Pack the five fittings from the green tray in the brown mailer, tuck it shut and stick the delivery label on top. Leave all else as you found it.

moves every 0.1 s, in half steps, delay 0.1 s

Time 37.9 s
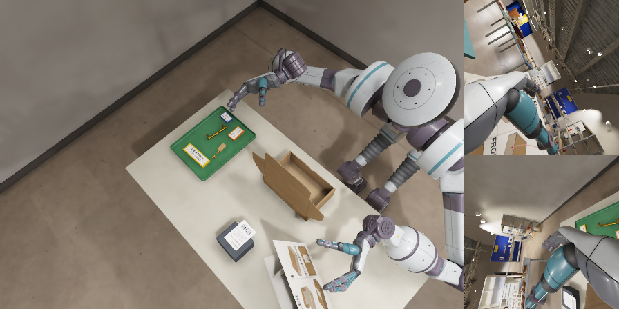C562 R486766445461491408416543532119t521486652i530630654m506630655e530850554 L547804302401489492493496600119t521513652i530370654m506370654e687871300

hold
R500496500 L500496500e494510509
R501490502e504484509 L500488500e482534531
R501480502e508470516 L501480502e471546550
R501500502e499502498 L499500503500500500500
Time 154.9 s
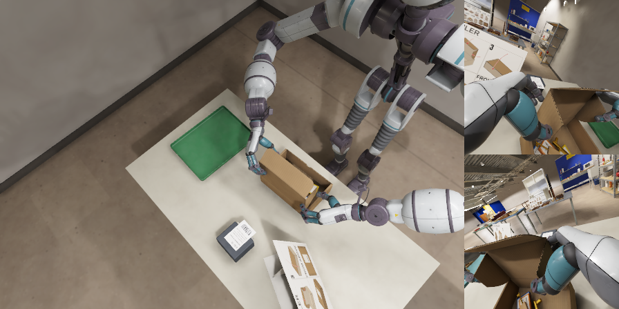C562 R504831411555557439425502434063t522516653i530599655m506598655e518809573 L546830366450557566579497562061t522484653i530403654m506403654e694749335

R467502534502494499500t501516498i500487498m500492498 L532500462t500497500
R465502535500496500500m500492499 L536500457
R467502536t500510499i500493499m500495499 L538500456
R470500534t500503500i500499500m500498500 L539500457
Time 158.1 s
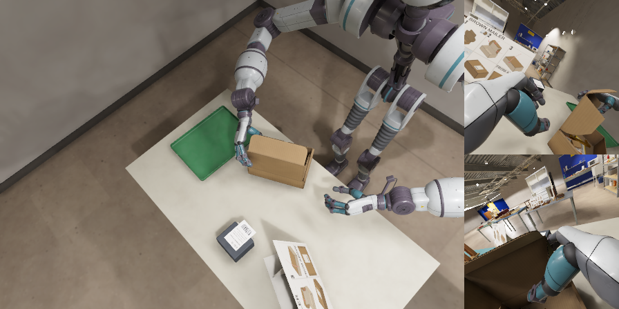C562 R494831424558557442428502431100t521497653i530618654m506618655e515798584 L569837377432543560570513570035t521469653i530414655m506415654e733788362

R503500501 L513510552502494506500
L514510561502492506500e531572580
R502500503 L515510562502492506500
R502500503 L511510579502490506500
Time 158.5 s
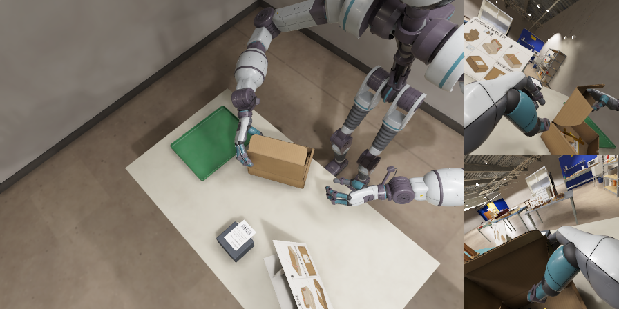C562 R494831424558557442428502431100t521497653i530618654m506618655e515798584 L571839388428539556566515574035t521469653i530414655m506415654e739801376

R502500503 L509510607502486503500
R503500505 L503506628502482499500e519602670
R504500507 L493500631501482494500e502596676
R503500505 L477498628501482490500e476590670
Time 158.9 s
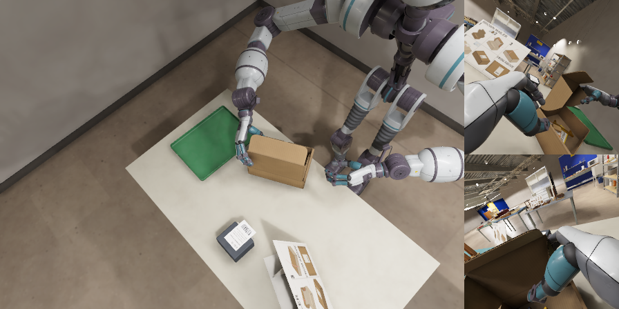C562 R495831425557557442428502431100t521497653i530618654m506618655e515798585 L573840410421538549557515581035t521469653i530414655m506415654e744820404

R503504505 L460502620502482484500e451580643
L440500609500482478500e421574598
R502502503 L424510598498482472500e387572551
L410518581496480469500e358574532
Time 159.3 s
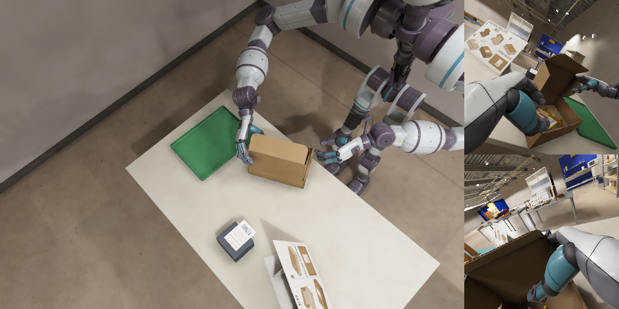C562 R495831426557557442428502431100t521497653i530618654m506618655e516797586 L563841435421549538547508588035t521469653i530414655m506415654e734838436

R501500502 L402524562494480466500e338570549
L410528545494484466500e344554558
L433520530497490473500e378532523
L461512517498494482500e421516490
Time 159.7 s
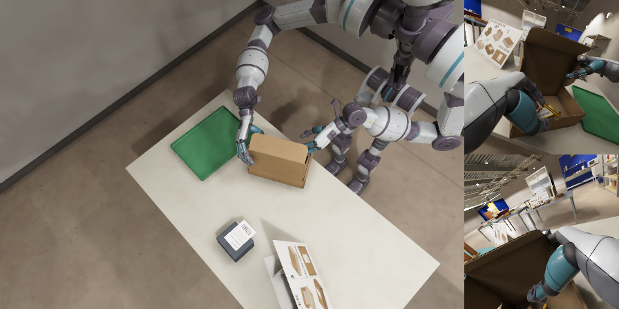C562 R496831427558557442428502431100t521497653i530619654m506618655e516797586 L544847447430567525535501594034t521469653i530414655m506415654e703852447

L484506505e461506485
Le488502493
L502500499
hold
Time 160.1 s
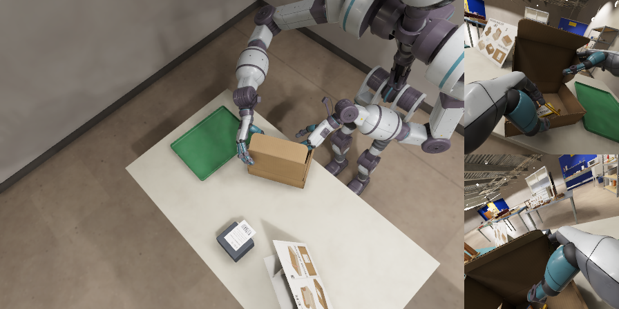C562 R496831426558557442428502431100t521497653i530619654m506618655e516797586 L541849448433571523533500594034t521469653i530414655m506415654e692854446

hold
R498500501500496500500 L500506500t500499500i500501500m500501500
R496500501500490500500 L501512502t500496500i500505500m500505500
R489500502500484500500 L501520502t500495500
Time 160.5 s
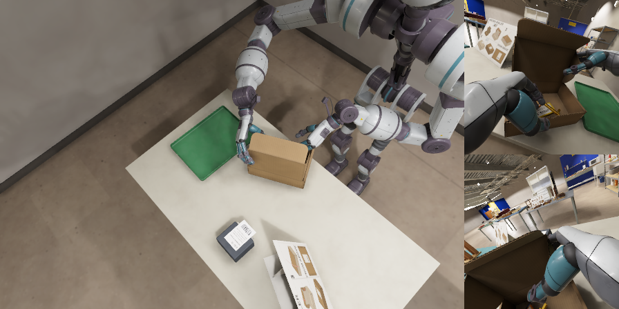C562 R496831427559557443429502429100t521497653i530618654m506618655e516797586 L541849448433571524534500594034t522469653i530415655m506416654e692854445

R485502503498480501500 L501526502i500505500m500504500
R474500505498478501500 L501532504m500501500e513496498
R468500509499480503500 L501532504t500491498i500507498m500503499e512496497
R460498512499484503500 L499528503t500498500i500503500m500503500
